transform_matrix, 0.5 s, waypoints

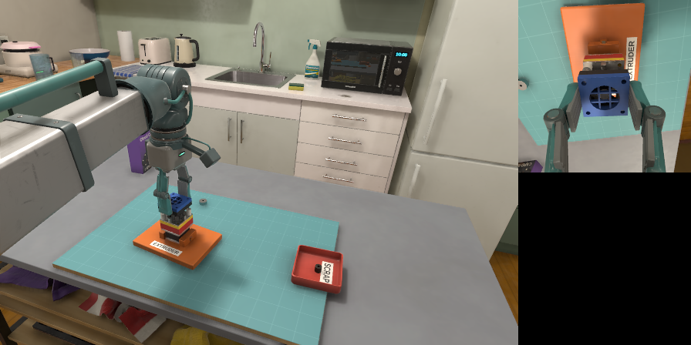R 723 25 914, 0 0 -100, -99 13 0, 47. Camera 258 -292 1271, 85 26 -47, 31 -95 4
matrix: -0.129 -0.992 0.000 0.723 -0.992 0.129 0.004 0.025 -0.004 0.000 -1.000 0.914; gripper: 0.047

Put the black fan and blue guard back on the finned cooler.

matrix: -0.129 -0.992 0.001 0.723 -0.992 0.129 0.004 0.025 -0.004 0.000 -1.000 0.901; gripper: 0.041
